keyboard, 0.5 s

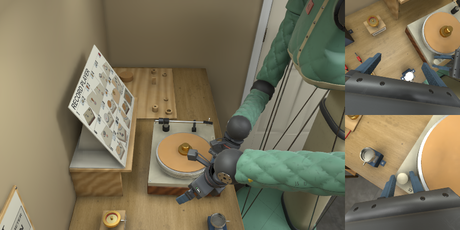R 190 876 749, -34 88 -34, -69 1 72, 37. L 92 740 584, -36 87 34, 69 0 73, 110. Base. Camera 1790, 2 62 79, 100 -4 0

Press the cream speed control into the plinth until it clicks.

R> d14 r59 w20 j1 z23
